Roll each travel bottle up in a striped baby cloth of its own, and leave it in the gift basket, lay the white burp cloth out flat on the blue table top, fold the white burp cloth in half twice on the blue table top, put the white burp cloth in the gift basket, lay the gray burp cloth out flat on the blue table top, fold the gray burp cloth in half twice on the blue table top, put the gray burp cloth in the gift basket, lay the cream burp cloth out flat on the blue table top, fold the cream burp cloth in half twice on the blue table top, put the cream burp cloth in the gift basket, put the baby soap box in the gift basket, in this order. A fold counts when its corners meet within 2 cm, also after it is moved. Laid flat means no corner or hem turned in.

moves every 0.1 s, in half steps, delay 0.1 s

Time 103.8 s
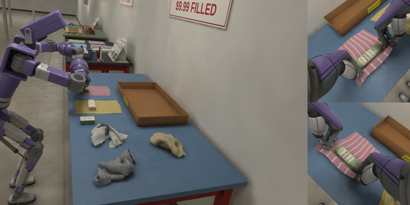C521 R383652680460591493578538549000t513548620i521556626m503555625r487549622e399618599 L371651716464591481408462491000t513452623i521449626m504449625r487453622e296600754

R515498506496508520500 L517498507492492519500
R516500504494508519500 L517500507492492519500
R516502504494508519500 L517502507492492519500
R517502507494508519500 L519502508494492519500
R519504506494508519500 L519504508494492519500
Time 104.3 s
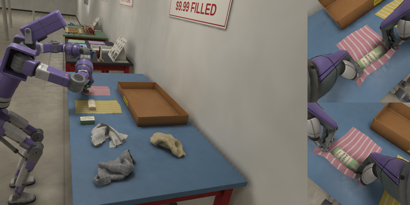C521 R386651682445583493574552542000t514548620i521556626m503555625r487549622e398619601 L375651718452583472416448488000t513452623i521449626m504449625r487453622e306600752

R519504506494508519500 L520504508494492519500
R519504506492506519500 L520506508494490519500
R519504506492506519500 L520506508494492519500
R521506506492508519500e503482514 L519508508494492519500
R521508506492508519500e506474513 L520508508494492519500
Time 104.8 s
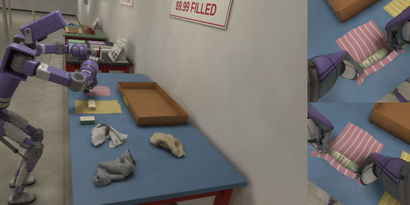C521 R392653683430571492565569533000t514548620i521556626m503555626r487549622e398617605 L380652720440571463429431485000t513452623i521449626m504449625r487453622e317602749

R520506504493506517500 L519508508497492518500e539498484
R517506505492506514500 L517508507496494516500e535496484
R512506503494504509500 L513506505498496510500
R507504503497504507500 L507506503499498508500
R504502500498502504500 L504504502
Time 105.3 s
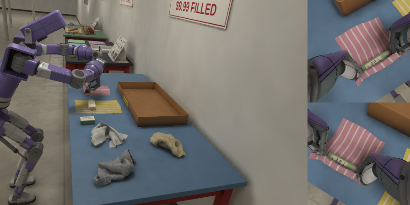C521 R395653684423563491559576527000t514548620i521556626m503555626r487549622e397615609 L383653721434563459437424484000t513452623i521449626m504450625r487453622e325602745

hold
hold
hold
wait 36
R504502502499500502500 L502500501499498502500
R506502502498500504500 L506500502498498504500
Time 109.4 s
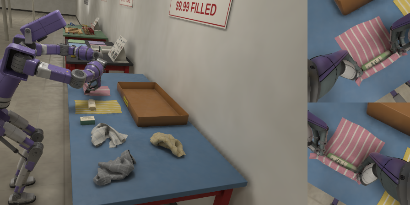C521 R395654684422562491558577526000t514548620i521556626m503555626r487549622e397615610 L383654721434562458438423484000t513452623i521450626m504449625r487453622e326602745

R509502504498500506500 L509502504498500506500
R512502503498500506500 L511504505498502506500
R514502503498500506500 L513504505500500506500
R516504504497500507500 L515504506500500506500
R515506506 L515504506500500506500
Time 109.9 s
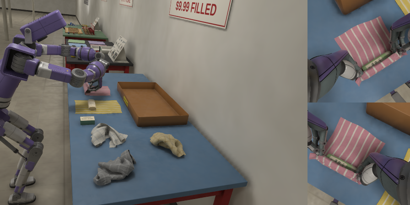C521 R398654685419558490555580525000t514548620i521556626m503555626r487549622e396614614 L386654722431558457442420485000t513452623i521450626m504449625r487453622e331602741

R516506504497500503500 L515506506498500506500
R516506504 L515508506
R516506504499500502500 L515508506
R516508504 L515508506
R513508505 L513508505502500501500
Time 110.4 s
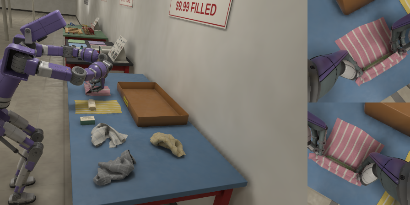C521 R402656686418555489552582524000t514548620i521556626m503555626r487549622e395612618 L390656723429556456444418486000t513452623i521450626m504449625r487453622e337603738

R511508505 L510508506
R509508504 L509508506
R508508501 L507506503
L506504502
R502502501
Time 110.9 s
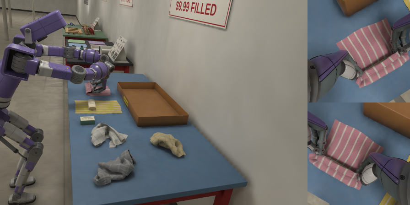C521 R404657687418556489552582524000t514548620i521556626m503555626r487549622e394612621 L392657724429555457445418486000t513452623i521450625m504449625r487453622e339604735

hold
hold
hold
Rt505521489i498479491m502490495 Lt506471484i498520490
Rt504511495i499485494m502494496r500502500 Lt504483492i499512495m501505497r500497500
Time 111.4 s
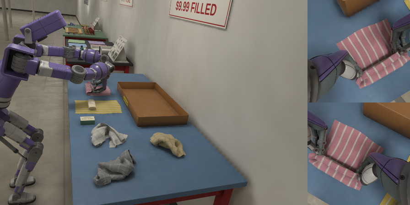C521 R404658687418556489552582524000t514548620i521556626m503555626r487549622e394612621 L392658725429556457445418486000t513452623i521450626m504449625r487453622e339604735

Rt501497502i499495498m501499499r500506500 Lt503501499i500497500m500498499r500492500
Rt500490504i497500500m500501500r500507500 Lt502510501i500494500m500495500r500492500
Rt500489504i497499499 Lt502511501i499494500m500495500r500494500
Rt500490503m500500499 Lt501508502i499498500
Rt500493501i499503499m500503499r500504500 Lt500505501i499497500m500496500r500496500
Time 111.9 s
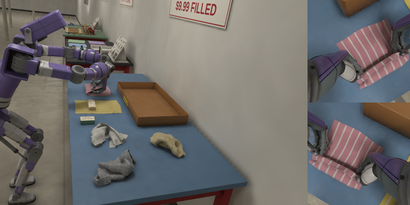C521 R404658687418556489552582524002t515538624i521556625m504556626r487556622e394612621 L392658725429556457445418485002t515461624i522444626m504445625r487445622e339604735

R502498501t500497500i500503500m500503500 Lt500503500i499497499
Rt500498499i501504500m500504500r500504500 L502498501t500504500i500496500m500496500r500496500
R504494502t500497499i501505500m500505500r500505500 L504494502t500506500i500494500m500495500r500495500
R508490501502500496500t500497500m500504500 L507490503500500496500t500504500i500496500
R514484502504500491500t500496500i500504500m500504500r500503500 L513484510502500490500t500504500i500496500m500496500r500496500
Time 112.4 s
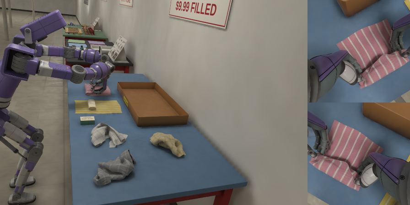C521 R405656688418556489553581524015t515532624i521562625m504562625r487563622e394611621 L393656725430556457444419486016t515468624i521438625m504438625r487438622e340603735

R522480500507500483500t500496500i500504500m500503500r500503500 L516480515504500484500t500503500i500497500m500497500r500496500
R522476498508500480500 L516476515506500479500t500503500
R520474493510500480500m500502500r500502500 L510474513505500476500i500498500m500498500
R512474487511498479500 L503472510505502476500
R507472483511498479500 L497472507505502476500t500501500r500499500
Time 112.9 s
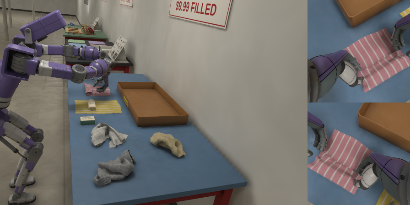C521 R410651687428569494564571529023t515528624i521566625m504566625r487566622e398609613 L397651728440569460431429483022t515472624i521434625m504434625r487434622e333600740

R502472479511496479500 L493472506505502476500
R503474477511496479500t500499500i500501500m500501500r500501500 L491474505503504476500e451484530
R501476477510496480500e515492448 L490476504505504478500e455486525
R499476476509496482500 L488476502504502480500t500501500i500499500m500499500
R495476474509498482500 L488478502504502480500
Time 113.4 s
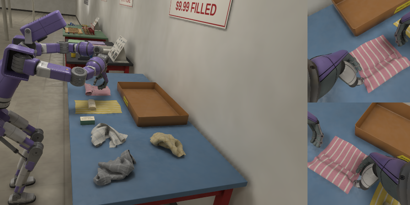C521 R411645682443582499576553538024t515527624i521567625m504567625r487567622e402608600 L395645730454582465418446482023t515472624i521434625m504434625r487433622e321597747

R493480474509498484500 L487482501503504482500
R492482473509496484500 L485482500503504482500
R492484473506496485500t500499500 L485482500502502484500r500499500
R490486477505498489500 L486486498503502488500
R492488482504498491500 L488490497502502490500
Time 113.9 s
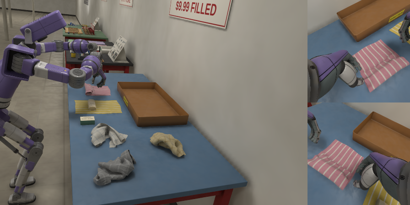C521 R410640674456590504582538543025t514527624i521567625m504567625r487567622e403608588 L392640730468590469409462483025t514473624i521433625m504433625r487432622e311597751

R494492487504498495500 L492492499501502492500
R496496490502500496500 L494494500
R498498495501500498500
L500500500500500500500
hold
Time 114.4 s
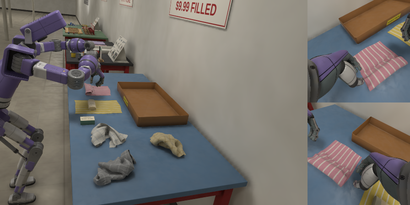C521 R409639672460591506583534545025t514527624i521567625m504567625r487567622e403608585 L391639730471591470408466483025t514473624i521433625m504433625r487432622e308597752

hold
R504502506499500497500i500501500m500501500r500501500 L506500500503500497500t501501500i500499500
R510502513499500493500t501499500m500502500 L513502501505500493500t501502500m500499500r500499500
R515502521501502487500r500501500 L521504502506502490500i500499500
R521504528501502481500t500498500i500502500m500502500r500502500 L529506503510502487500t500502500i500498500m500498500r500498500
